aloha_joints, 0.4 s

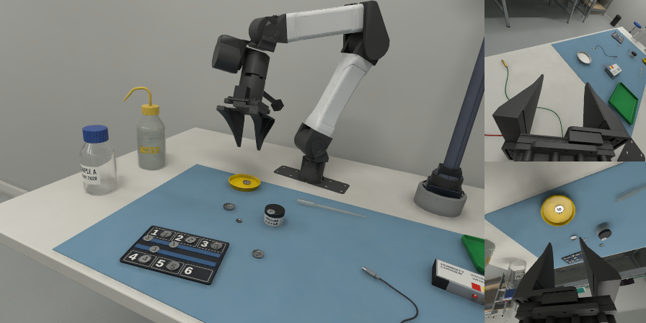R joints -43 -22 124 66 72 -44, 216 -415 109, 35 9 -93, -6 100 7, 50. L joints -57 8 135 60 27 76, 312 372 105, 65 -64 -41, -62 -76 19, 75. Camera 801 -92 332, -80 -46 -37, -53 85 8
[-0.994, 0.145, 2.356, 1.053, 0.464, 1.322, 1.00, -0.756, -0.385, 2.165, 1.155, 1.259, -0.771, 0.66]

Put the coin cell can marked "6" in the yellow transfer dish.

done
